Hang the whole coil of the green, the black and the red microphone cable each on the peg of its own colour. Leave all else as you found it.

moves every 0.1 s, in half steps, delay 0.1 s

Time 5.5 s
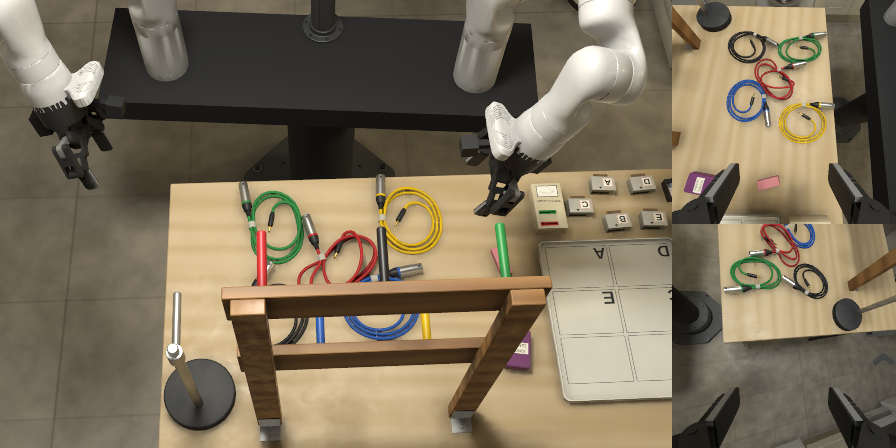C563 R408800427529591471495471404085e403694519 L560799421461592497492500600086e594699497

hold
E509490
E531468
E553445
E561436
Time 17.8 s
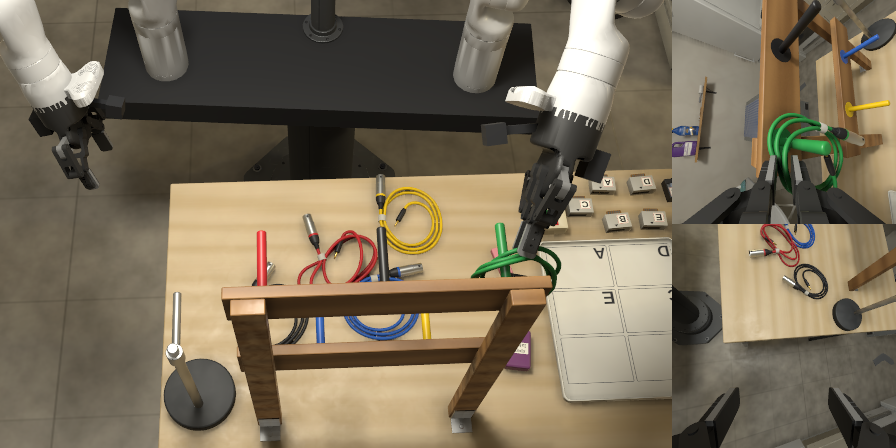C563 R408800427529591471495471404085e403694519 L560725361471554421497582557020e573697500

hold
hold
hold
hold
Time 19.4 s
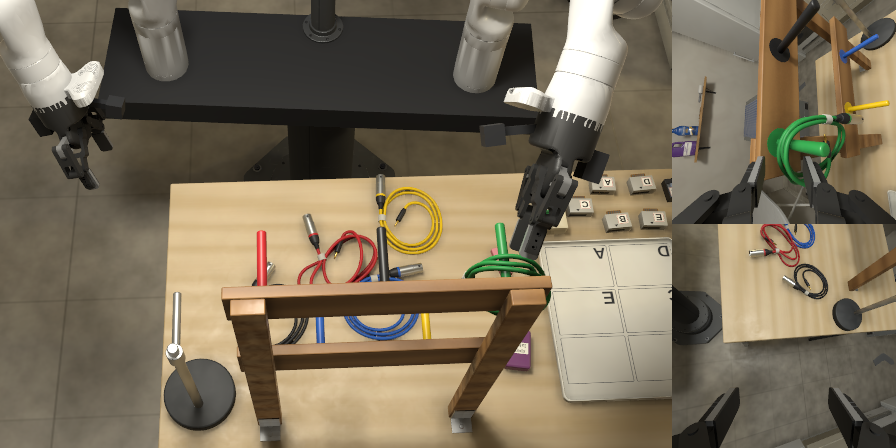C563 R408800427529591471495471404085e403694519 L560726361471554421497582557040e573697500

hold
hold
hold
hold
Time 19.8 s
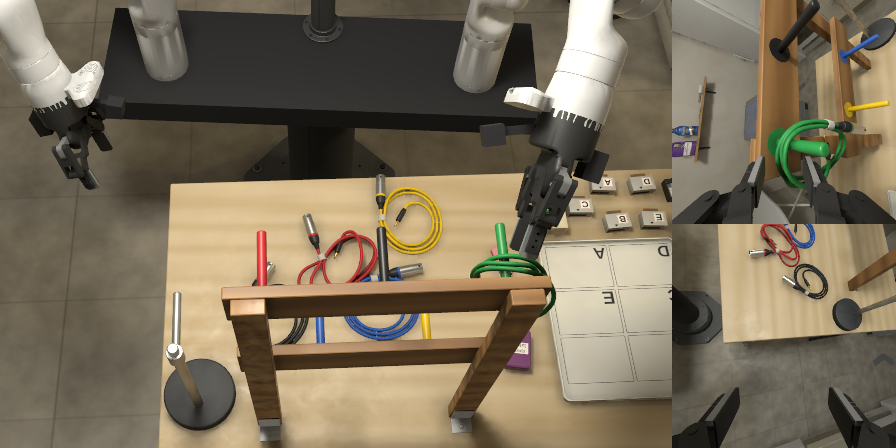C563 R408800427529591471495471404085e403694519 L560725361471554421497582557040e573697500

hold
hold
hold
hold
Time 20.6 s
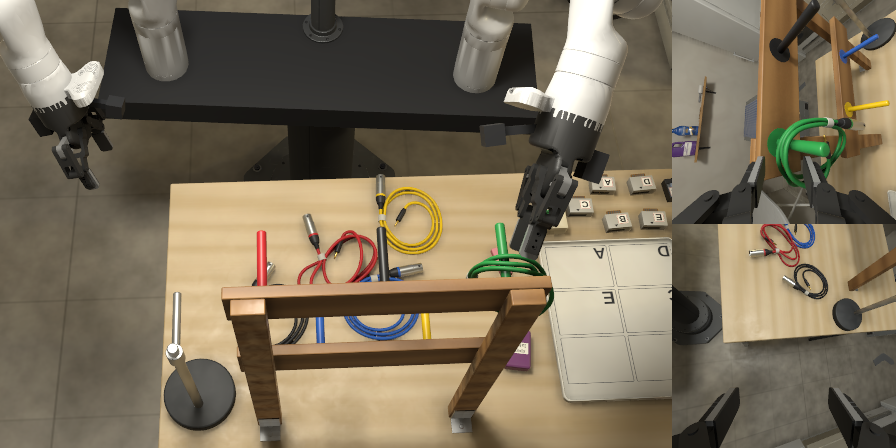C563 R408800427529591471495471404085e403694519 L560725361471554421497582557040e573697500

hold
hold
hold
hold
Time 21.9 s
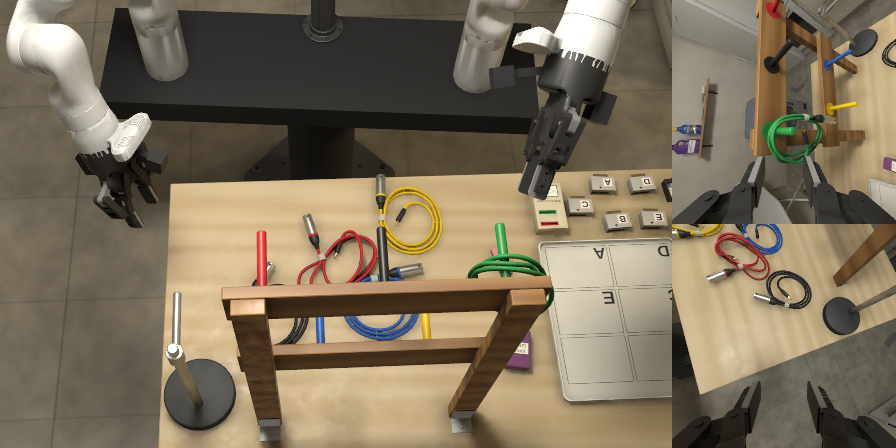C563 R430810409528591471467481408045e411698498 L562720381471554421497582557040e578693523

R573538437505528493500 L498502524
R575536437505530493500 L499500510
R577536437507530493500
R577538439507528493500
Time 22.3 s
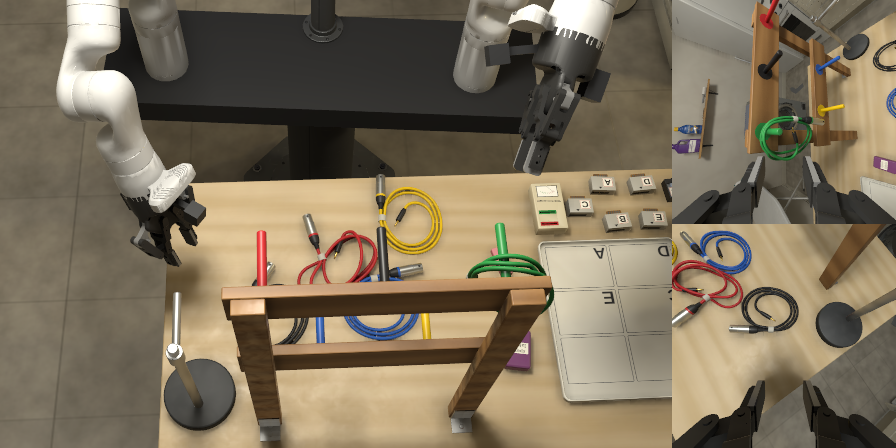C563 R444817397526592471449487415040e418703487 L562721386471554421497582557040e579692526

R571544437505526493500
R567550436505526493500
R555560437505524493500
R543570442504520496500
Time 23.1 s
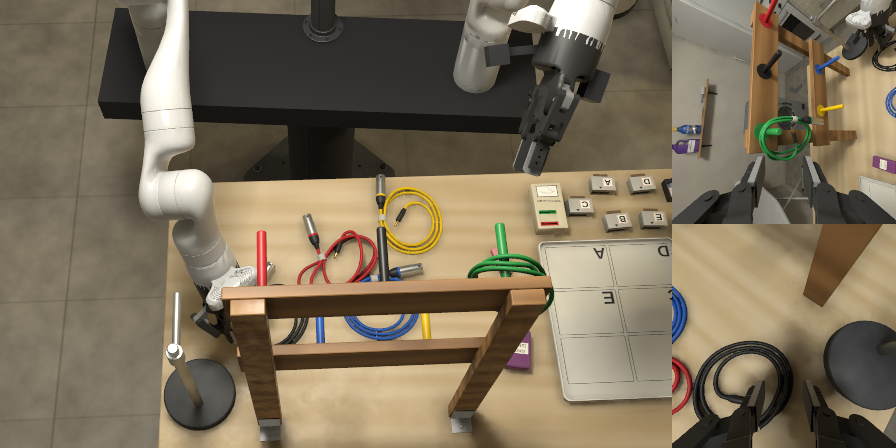C563 R467841372524593471423500436040e436724460 L562721386471554421497582557040e579692526

R498500498
R498500500
R500500500500502500500
R500512502
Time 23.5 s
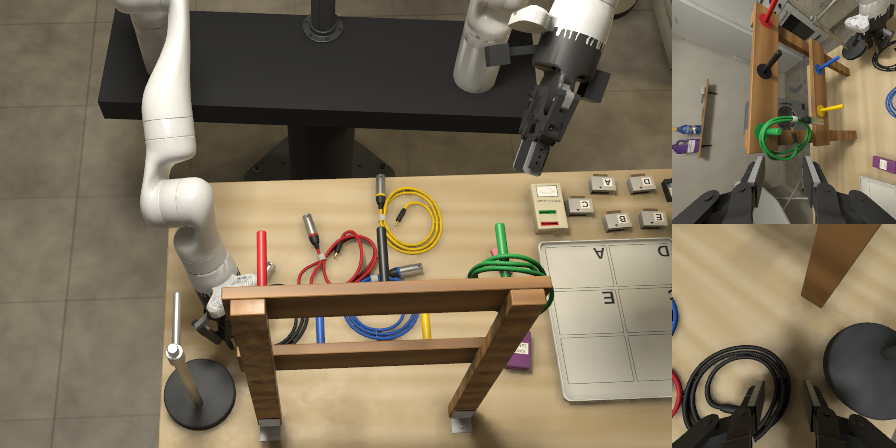C563 R467842371524593471423500436040e436725459 L562721386471554421497582557040e579692526

R498528502
R496540502
R498534500e503514490
R500520500e505508493
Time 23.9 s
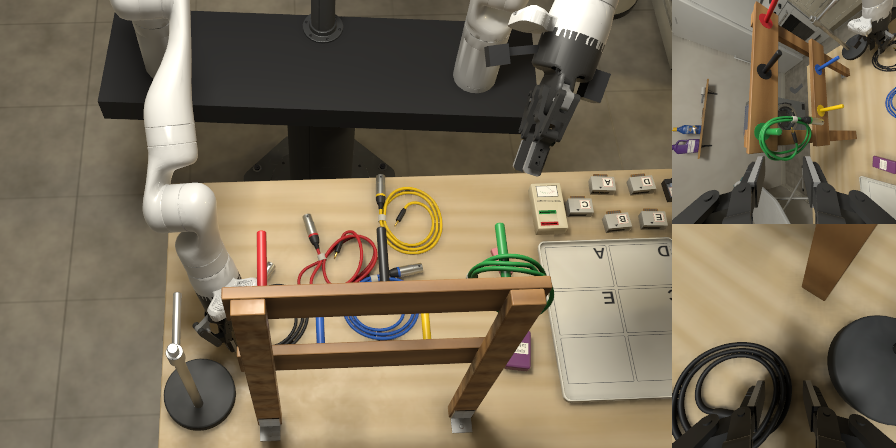C563 R467848372524593471423500437040e437727457 L562721386471554421497582557040e579692526

hold
hold
R500500500500500500460
hold
R500498500
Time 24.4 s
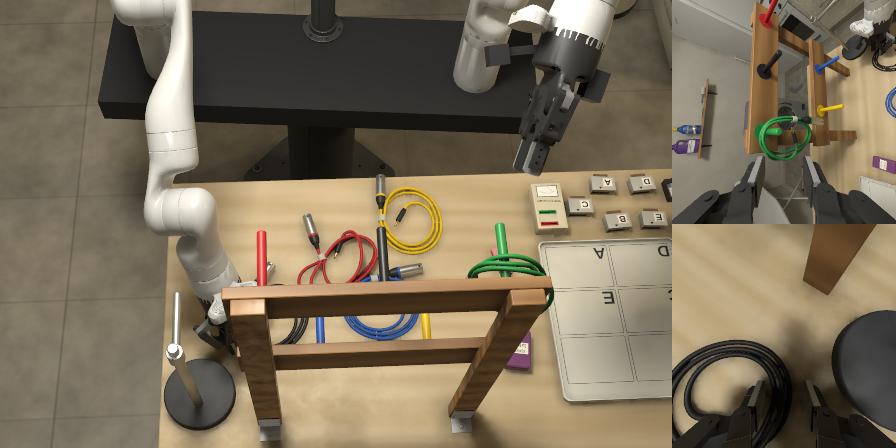C563 R467850372524593471423500437040e437728457 L562721386471554421497582557040e579692526

hold
hold
hold
hold
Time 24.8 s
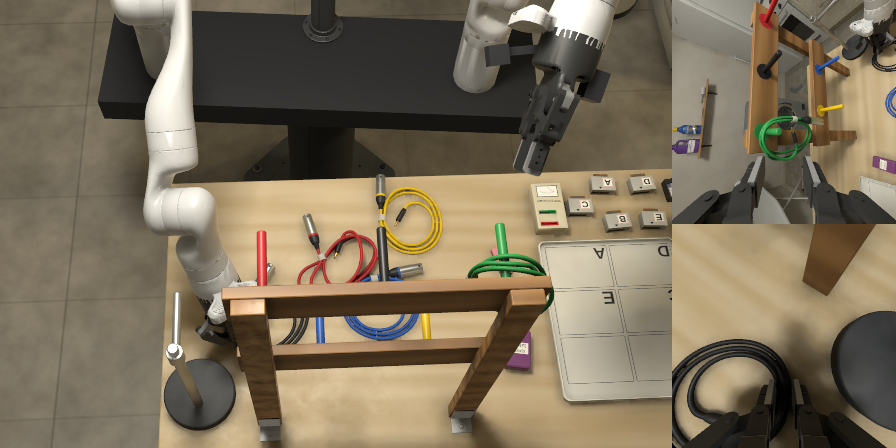C563 R467850372524593471423500437012e437728457 L562721386471554421497582557040e579692526

hold
hold
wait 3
R500480502498498500500
R501454506496496502500
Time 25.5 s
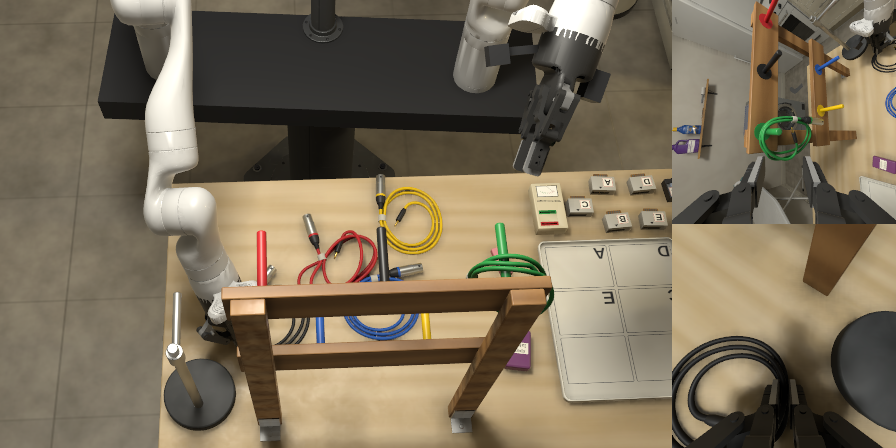C563 R467850372524593471423500436009e437727457 L562721386471554421497582557040e579692526

R503424516493492507500
R506414528489488513500
R507406534484488518500
R509402535484486518500
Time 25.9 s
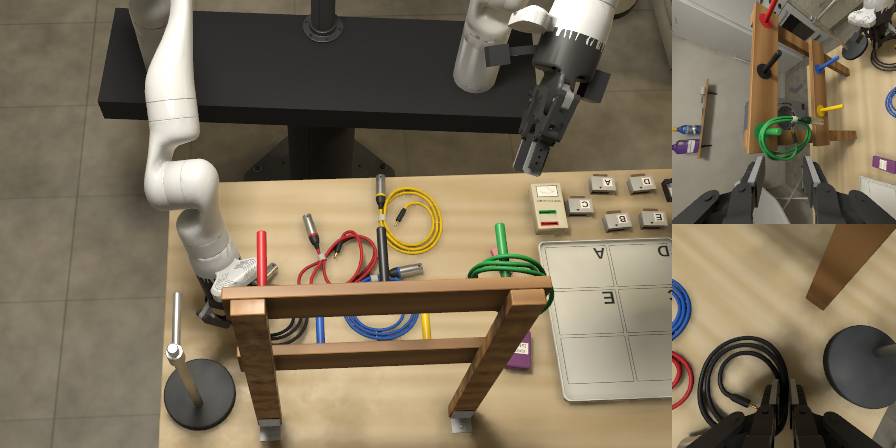C563 R467836375522592467427493432009e438719466 L562721386471554421497582557040e579692526

R511402535484486518500
R515402533482484518500
R523400528480482518500
R528400522478482518500
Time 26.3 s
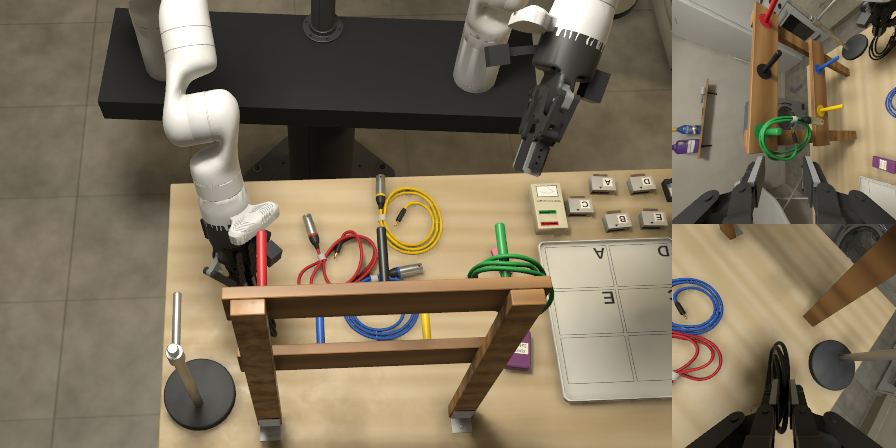C563 R470814383515589456437475426009e440707486 L562721386471554421497582557040e579692526

R534402519478480518500e511474573
R539404515477478516500
R545404508475478514500
R549406504475478514500
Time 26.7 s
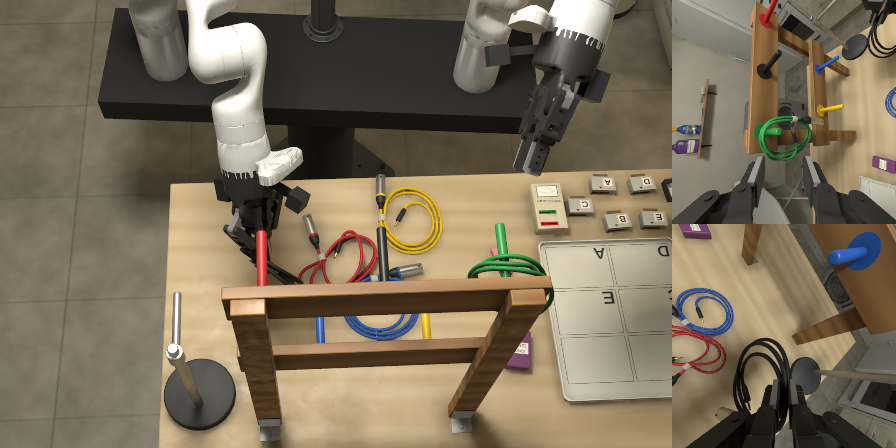C563 R477792387512582444454455424008e441701502 L562721386471554421497582557040e579692526

R551406505475478512500
R551406503475478510500
R551406503473478508500
R551410505473478508500
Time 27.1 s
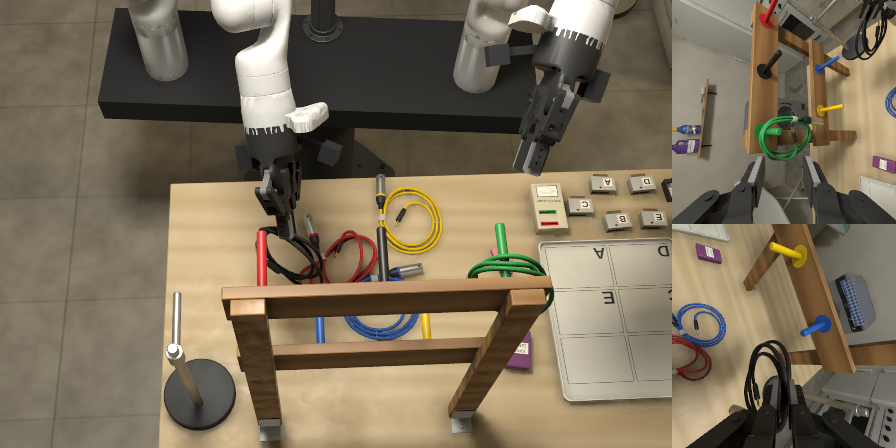C563 R489769389517569430474435429007e438697513 L562721386471554421497582557040e579692526

R549408506472478506500
R549408504472478506500
R548410502472478506500
R550408500472478504500
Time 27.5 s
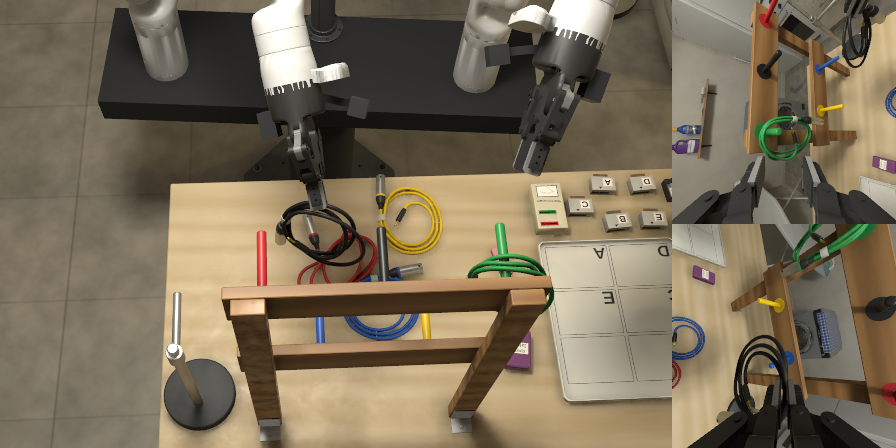C563 R499751389525557421488421440005e435696517 L562721386471554421497582557040e579692526

R547404490474478502500
R545406482476480502500
R536412471478484502500
R531422469480484500500
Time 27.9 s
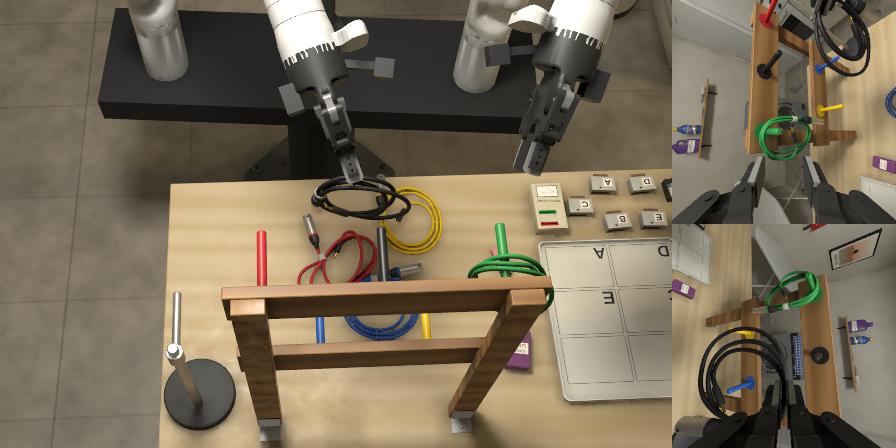C563 R511728387538540416500410457005e433696516 L562721386471554421497582557040e579692526

R522442474486488499500
R512460481490494499500
R505480490e506502497
Re506500501
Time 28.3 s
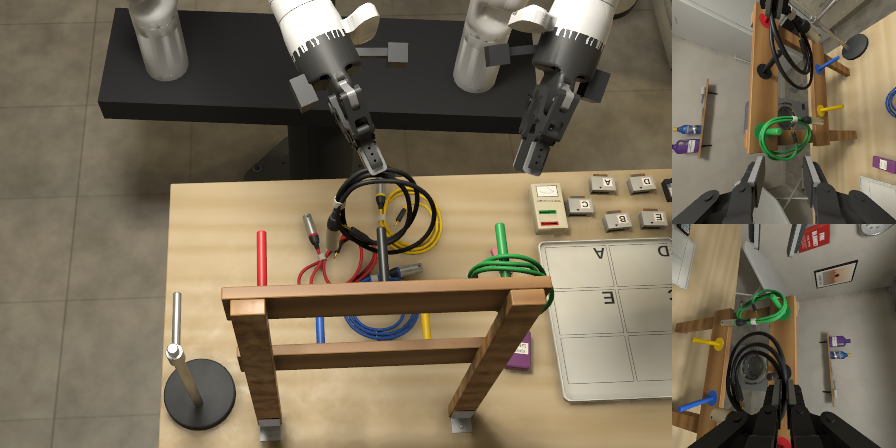C563 R515717382543532416503406465005e433696513 L562721386471554421497582557040e579692526

R502500502
hold
hold
hold
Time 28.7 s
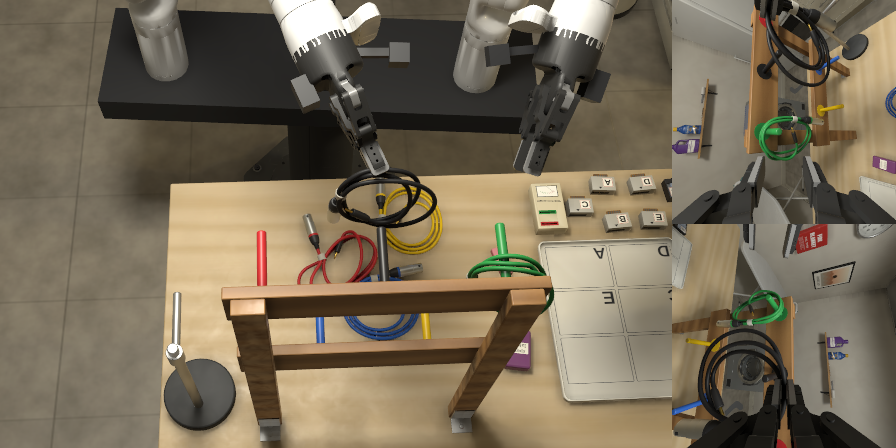C563 R515716382543532416502406466005e434696513 L562721386471554421497582557040e579692526

hold
hold
hold
hold
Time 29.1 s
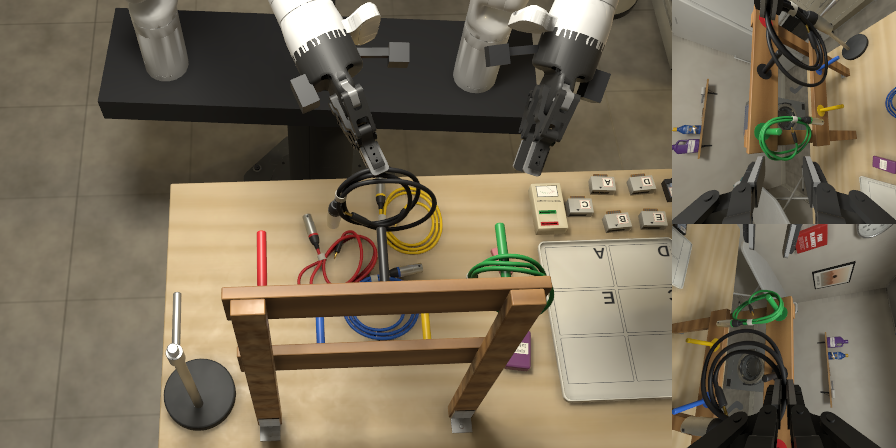C563 R515716382543532416502406466005e434696513 L562721386471554421497582557040e579692526

hold
hold
hold
hold
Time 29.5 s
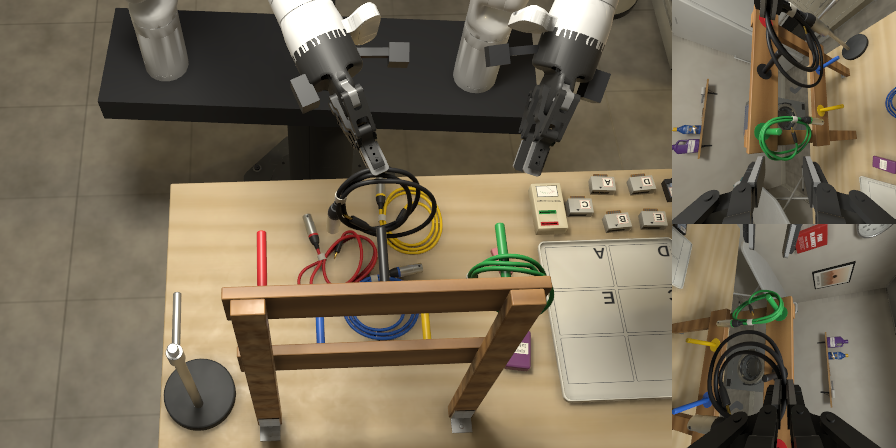C563 R515716382543532416502406466005e434696513 L562721386471554421497582557040e579692526

hold
hold
hold
hold
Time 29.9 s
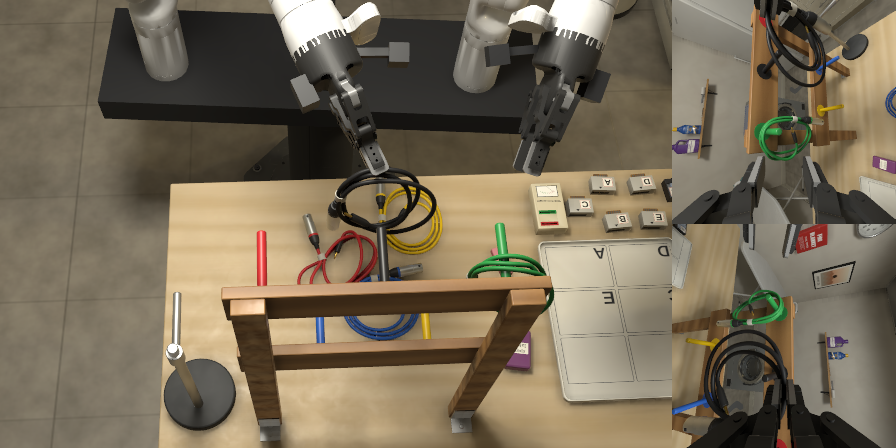C563 R515716382543532416502406466005e434696513 L562721386471554421497582557040e579692526

hold
R502500478
R502500454
R502506438
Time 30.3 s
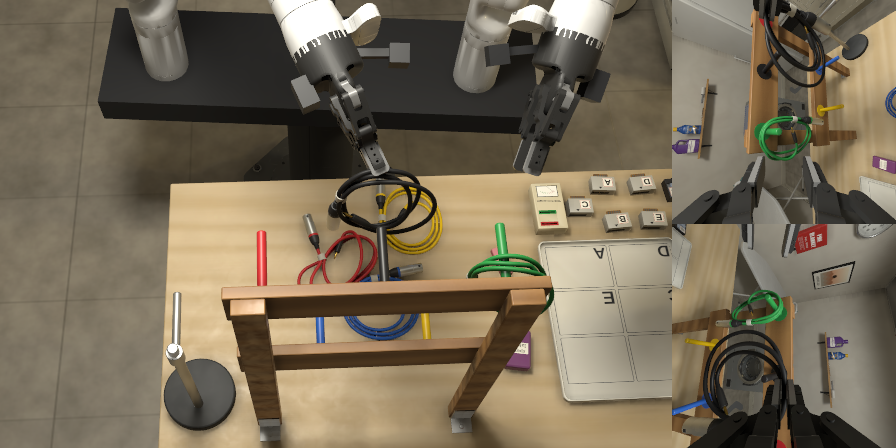C563 R515716380544531416502406466005e435697511 L562721386471554421497582557040e579692526

R504502437
R504502437
R501506440
R490518453
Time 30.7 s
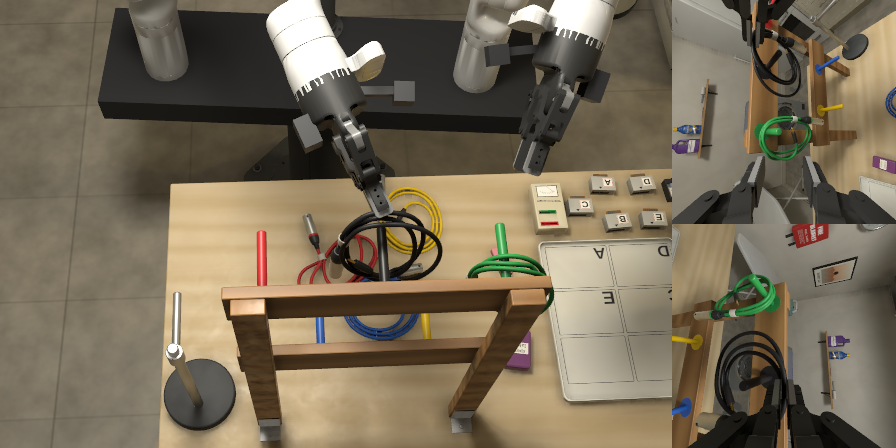C563 R516717366543532416503406466005e439701499 L562721386471554421497582557040e579692526

R481530470
R480534484
R488532495500498500535
R494520501
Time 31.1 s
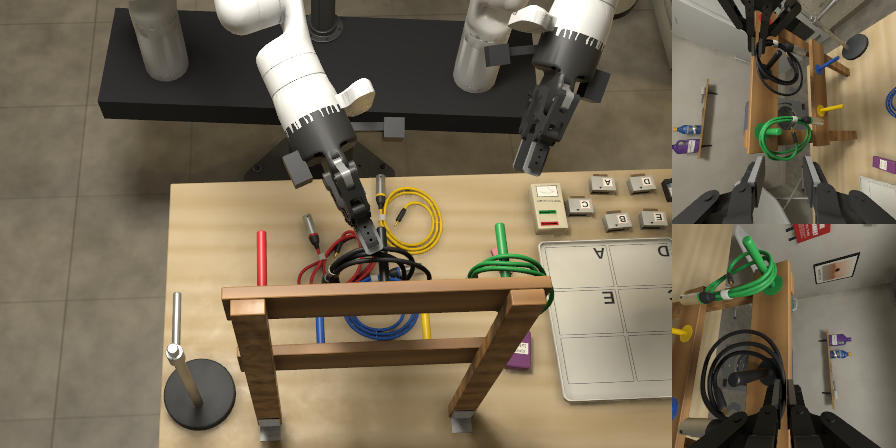C563 R513723358543532416502406466005e438703493 L562721386471554421497582557040e579692526

R496506500
R500504502
R498504500
hold
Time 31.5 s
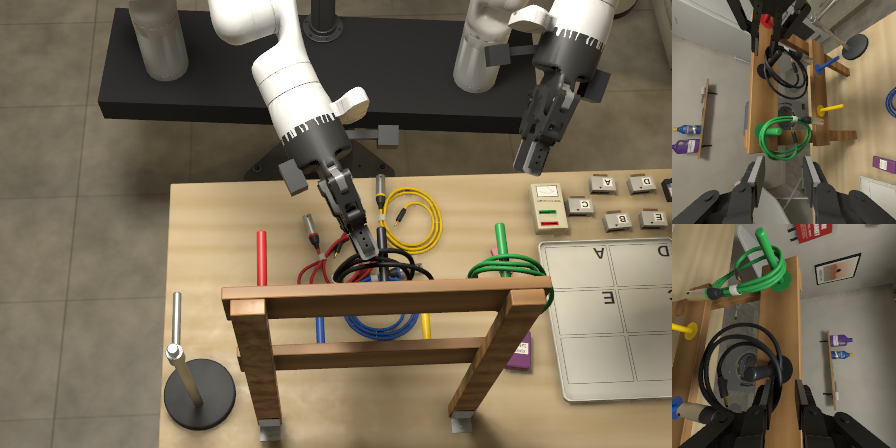C563 R512726358544532416503406466037e437703493 L562721386471554421497582557040e579692526

hold
R500500500
hold
hold
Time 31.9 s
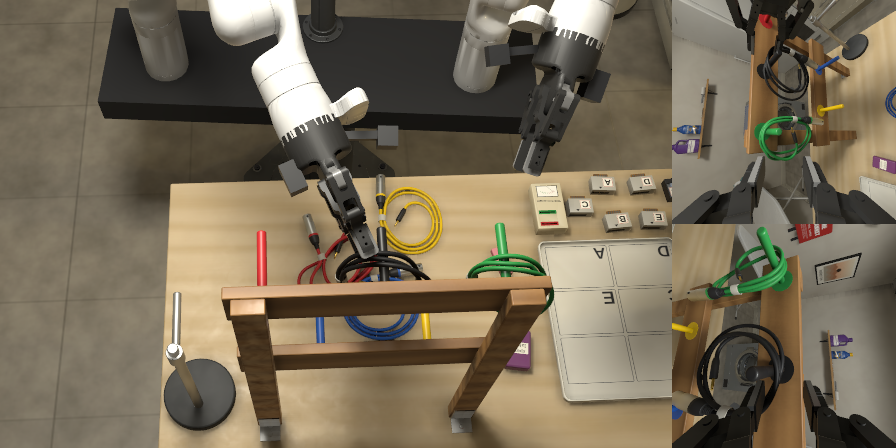C563 R512726358544532416503406466040e437703493 L562721386471554421497582557040e579692526

hold
hold
hold
hold
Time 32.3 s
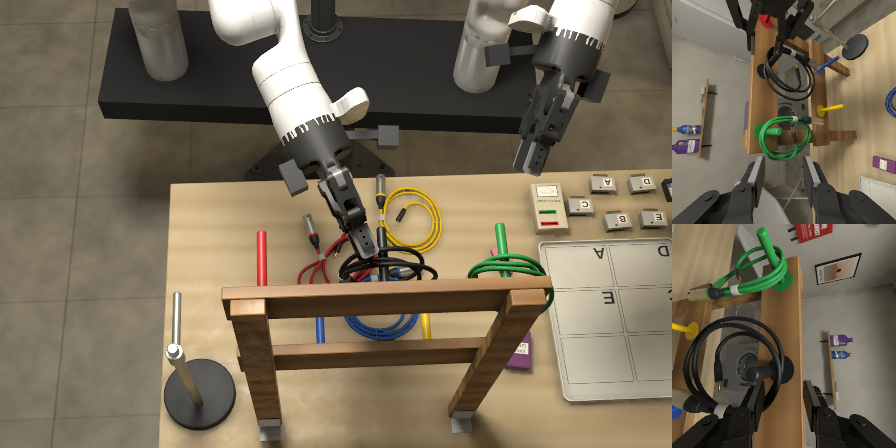C563 R512726358544532416503406466040e437703493 L562721386471554421497582557040e579692526

hold
hold
hold
hold
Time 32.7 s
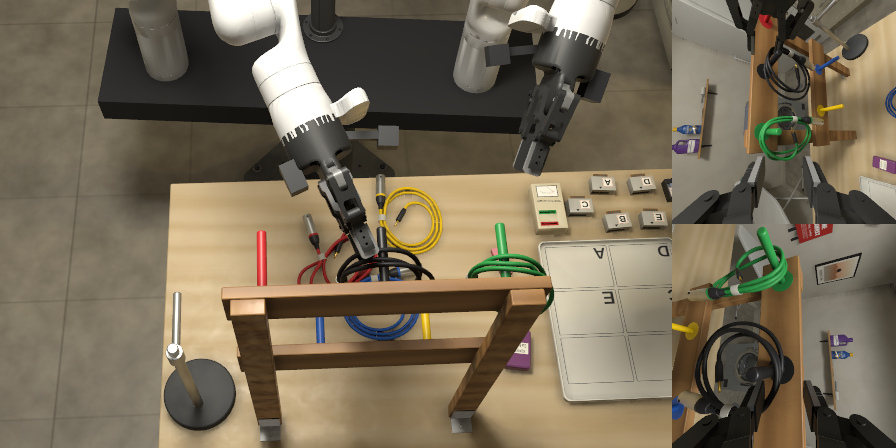C563 R512726358544532416503406466040e437703493 L562721386471554421497582557040e579692526

hold
hold
hold
hold
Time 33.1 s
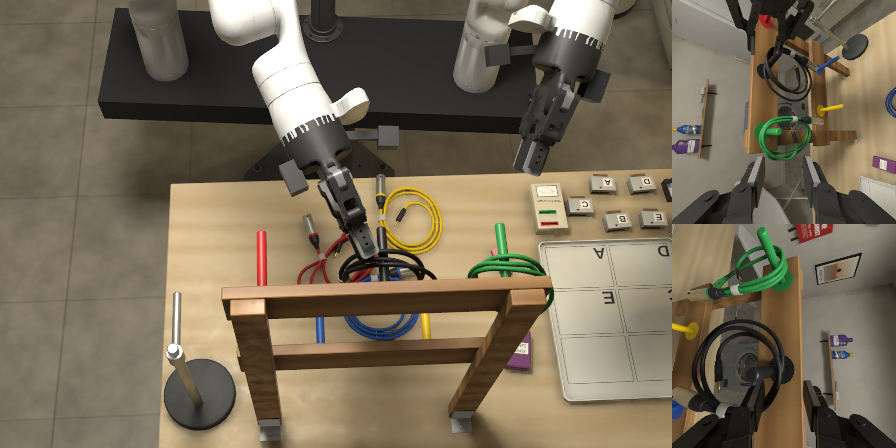C563 R512726358544532416503406466040e437703493 L562721386471554421497582557040e579692526

hold
hold
hold
hold
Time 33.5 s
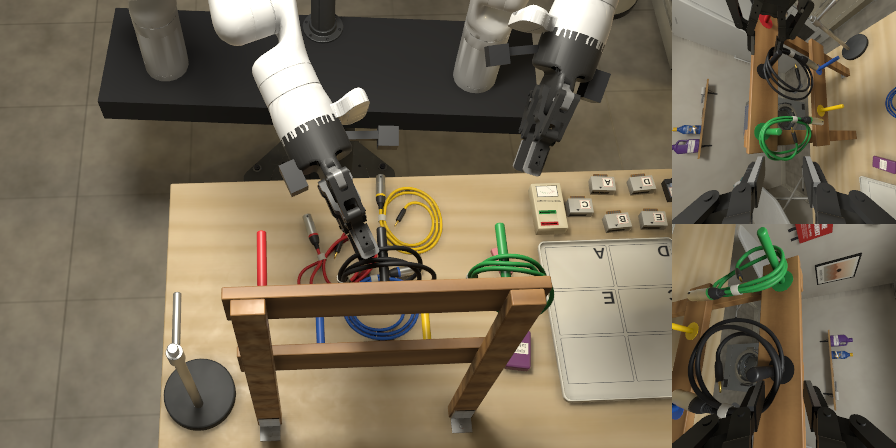C563 R512726358544532416503406466040e437703493 L562721386471554421497582557040e579692526

hold
hold
hold
hold
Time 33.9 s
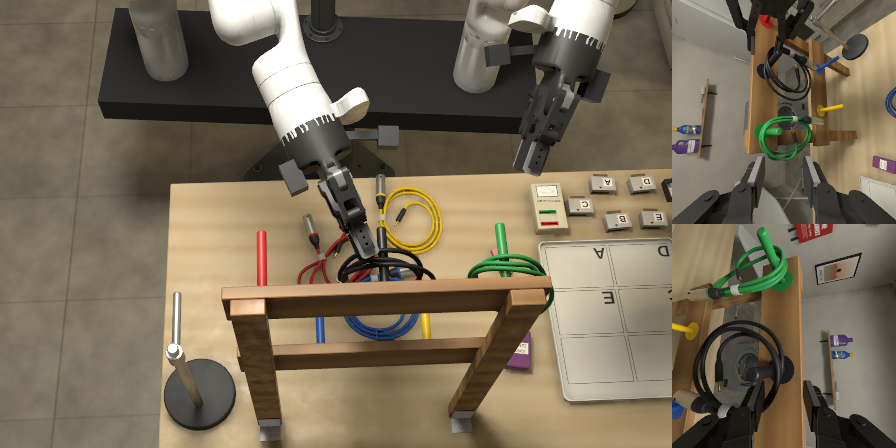C563 R512726358544532416503406466040e437703493 L562721386471554421497582557040e579692526

hold
hold
hold
hold
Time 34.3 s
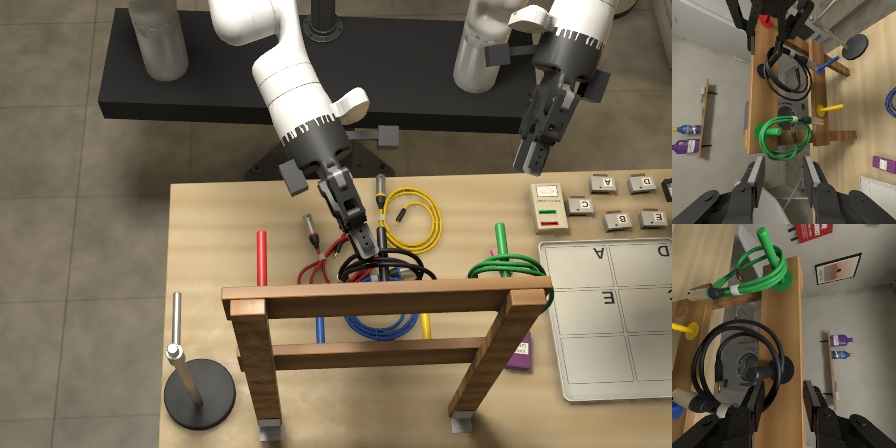C563 R512726358544532416503406466040e437703493 L562721386471554421497582557040e579692526

hold
hold
hold
hold
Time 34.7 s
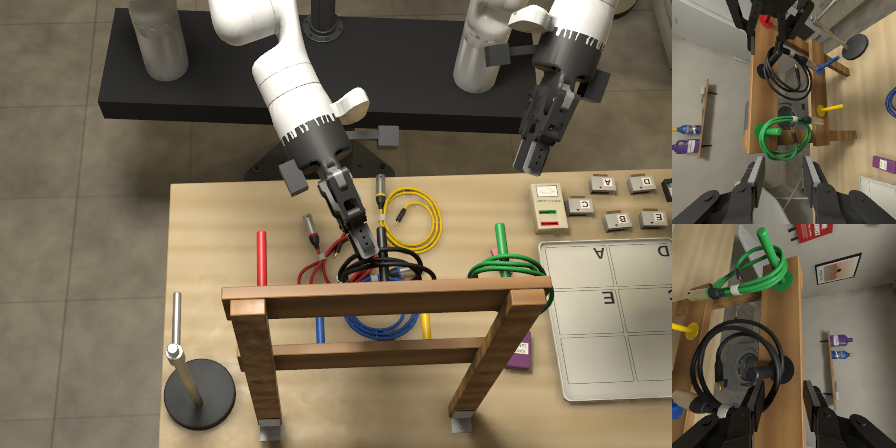C563 R512726358544532416503406466040e437703493 L562721386471554421497582557040e579692526

hold
hold
R488492521
R478486546502500500506
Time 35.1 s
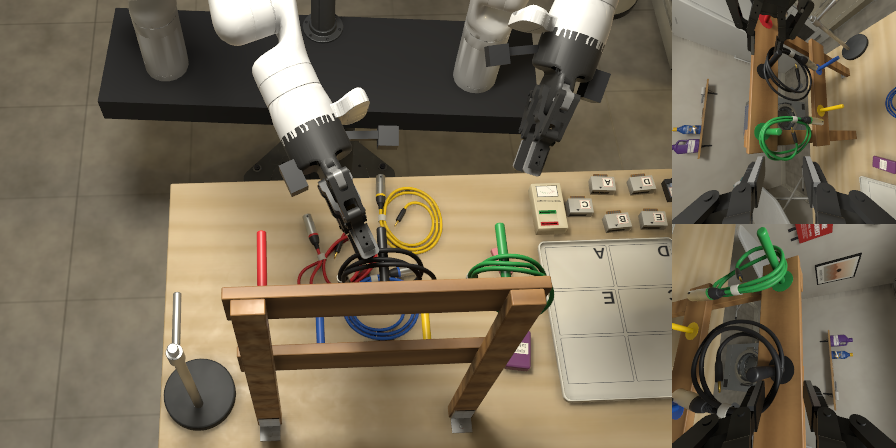C563 R512726359544532416503406466040e436702495 L562721386471554421497582557040e579692526

R475480577508500499500
R478496592516502503500
R484522594526502502500
R489552579532504503500
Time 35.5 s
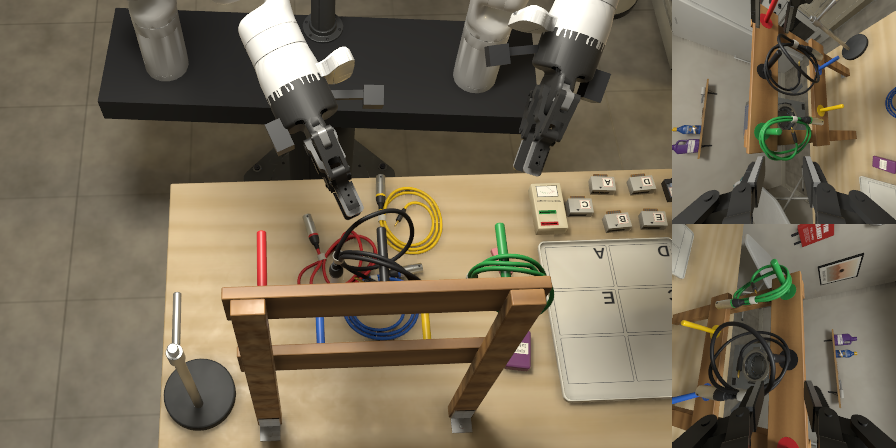C563 R507724376544538419502409458046e429696509 L562721386471554421497582557040e579692526

R493584551534504503500e503498512
R497604528532502503500
R493612513530502503500
R495614512530502501500
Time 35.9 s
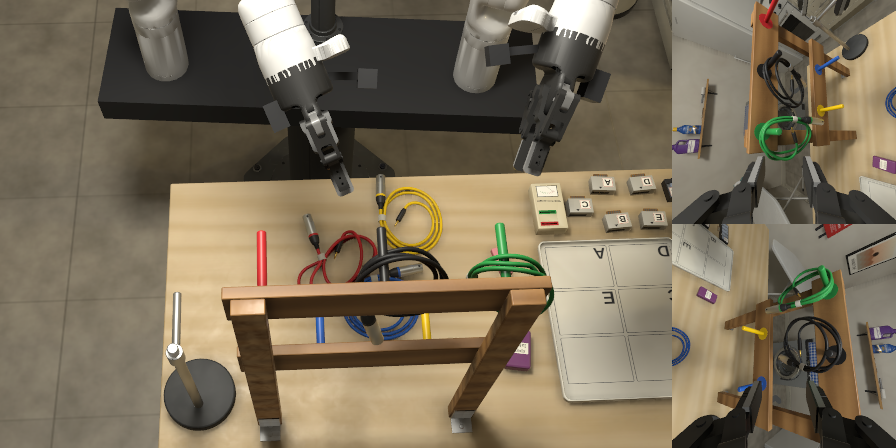C563 R505742386541558429503422438046e430696509 L562721386471554421497582557040e579692526

R493610511530502501500
R491610511528502501500
R493608513528502501500
R493608513528502503500
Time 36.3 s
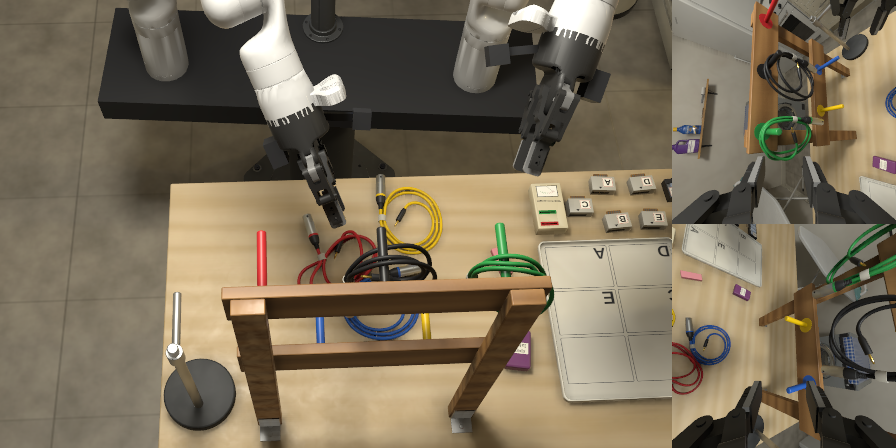C563 R504767389539572443502437422046e432699501 L562721386471554421497582557040e579692526

R493606513528502503500
R493608513530502501500e520524450
R493606513528502501500
R493606513528502501500
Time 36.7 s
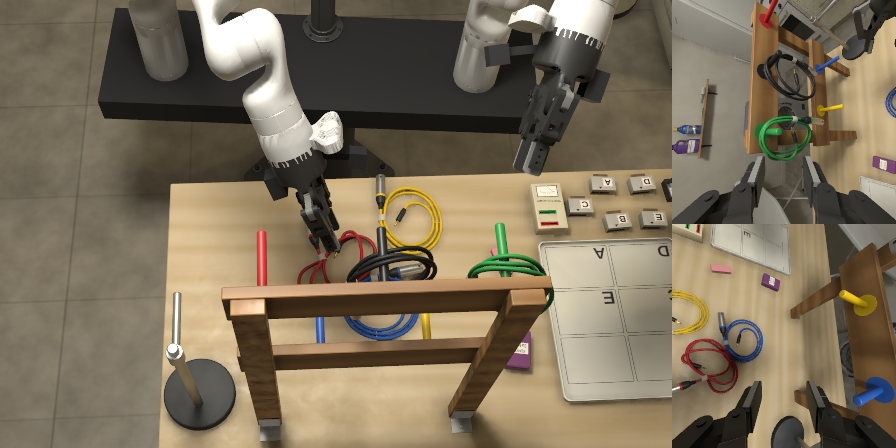C563 R502788392537582457502453412046e436703493 L562721386471554421497582557040e579692526

R495606514528502501500
R493606513528502501500
R497606512528502499500
R501606510528502501500
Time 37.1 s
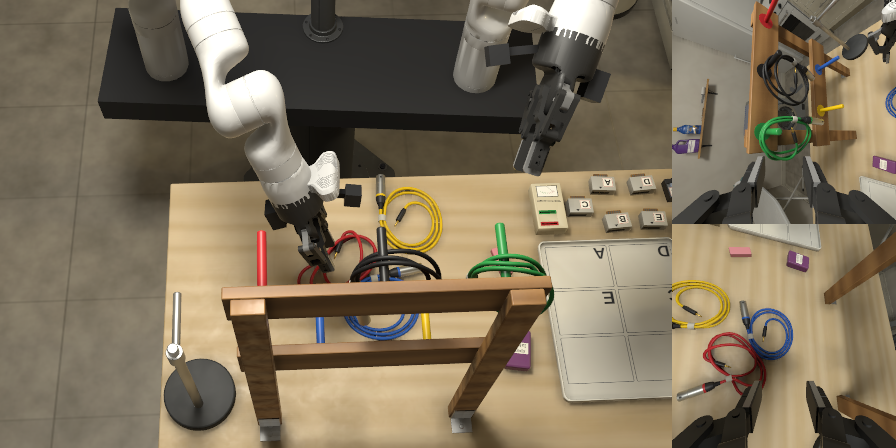C563 R501811395535590475500473404046e439710479 L562721386471554421497582557040e579692526

R507606509526502502500
R515600507524502500500e526564435
R516582505520502500500
R514558501514502501500
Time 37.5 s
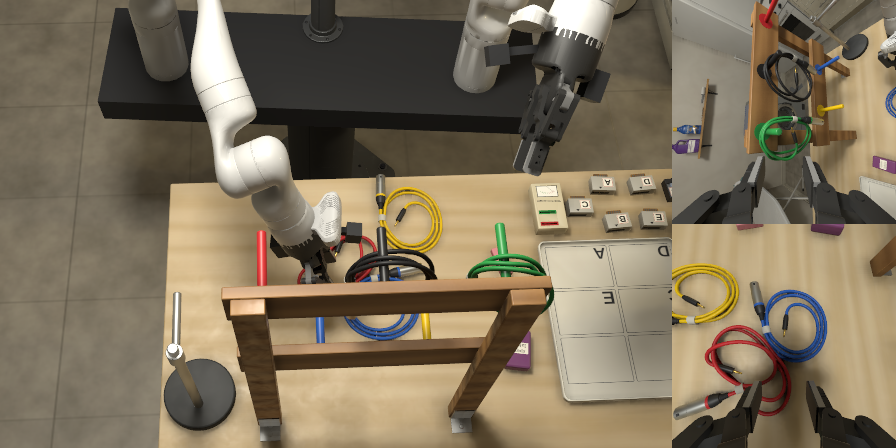C563 R503837397534594495499495400046e445726461 L562721386471554421497582557040e579692526

R508526501
R502508500502500500500
hold
hold
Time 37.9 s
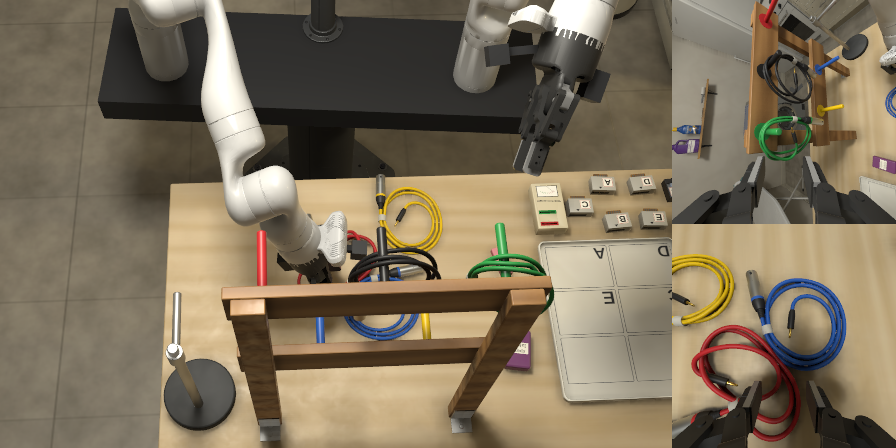C563 R505842397534594499498500400046e446729459 L562721386471554421497582557040e579692526

hold
hold
R498502500
R498516500
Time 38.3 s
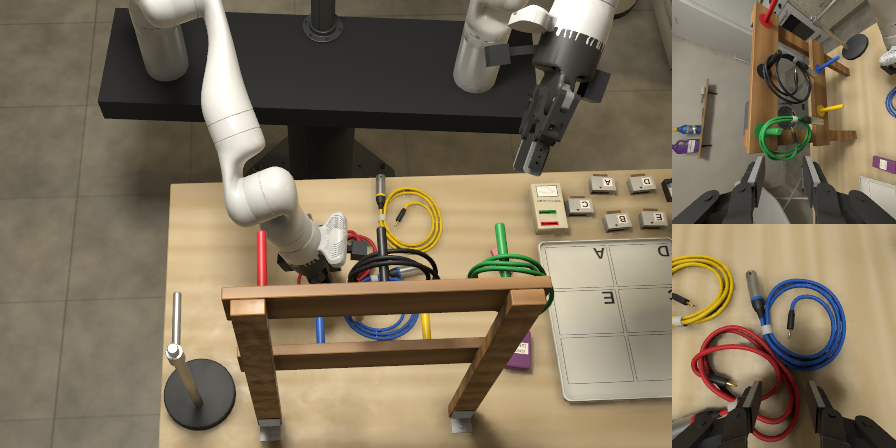C563 R504842397534594499498500400046e446729459 L562721386471554421497582557040e579692526

R498532500
R498538500
R498530498500500500460
R498514498500500500460
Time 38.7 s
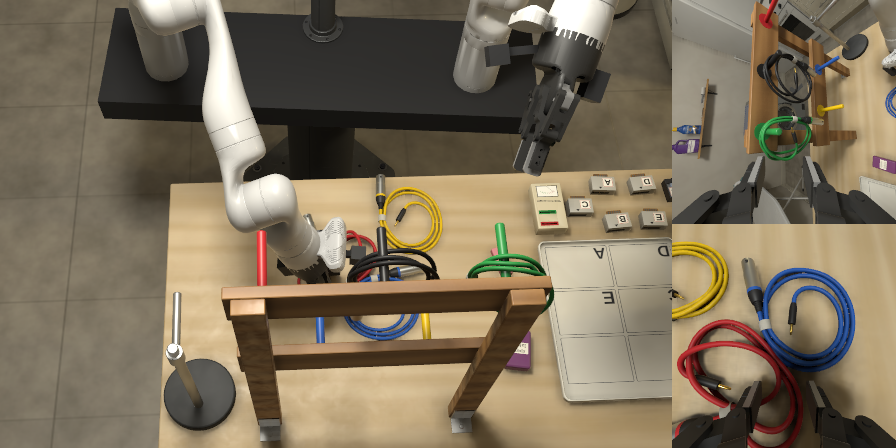C563 R504848397534594500498500400046e446732457 L562721386471554421497582557040e579692526

R500506500500500500460
hold
R500498500500500500460
hold
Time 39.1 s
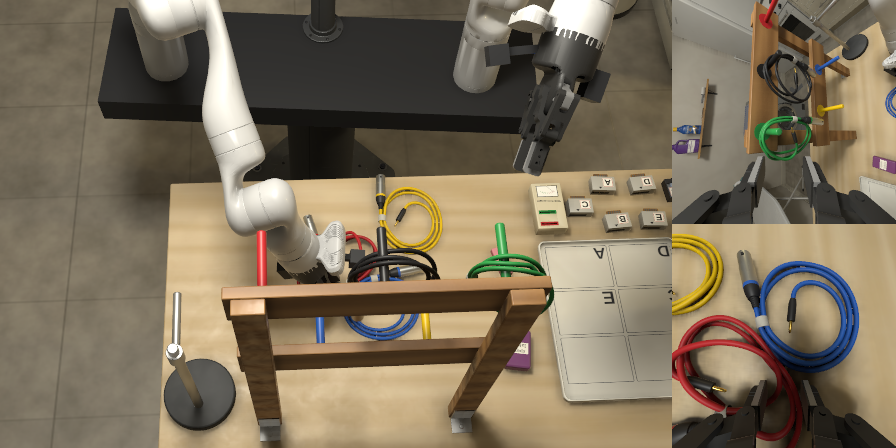C563 R504850397534594500498500400029e446733456 L562721386471554421497582557040e579692526

R500500500
hold
R500502498498500500500
R500502500
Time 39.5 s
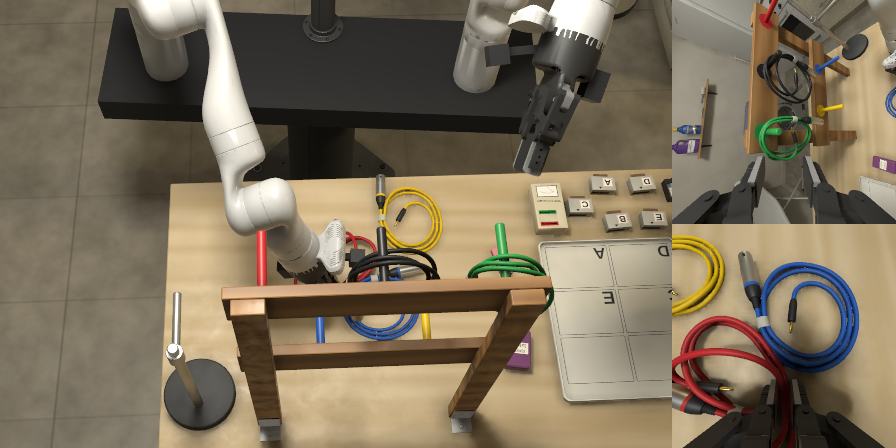C563 R504850397534594500498501400013e446732456 L562721386471554421497582557040e579692526

hold
hold
R500478502
R499452506498500500500
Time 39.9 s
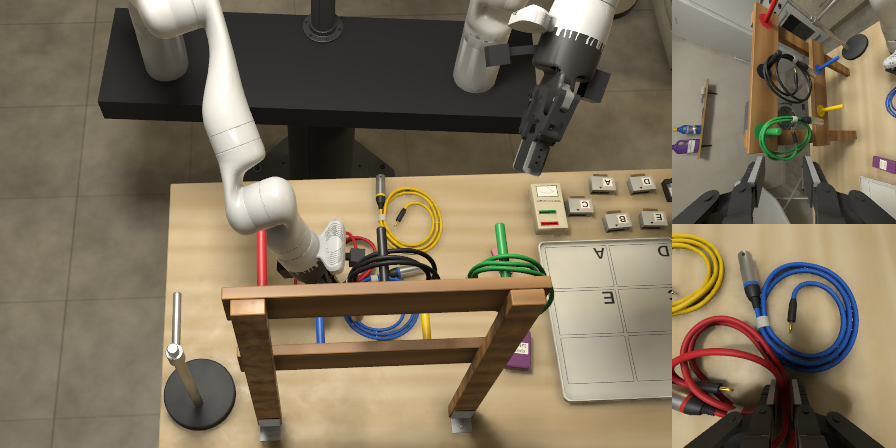C563 R504850397534594499498500400013e446732456 L562721386471554421497582557040e579692526

R499420512490498499500
R498408526484498501500
R499398532478500502500
R497396532478500500500
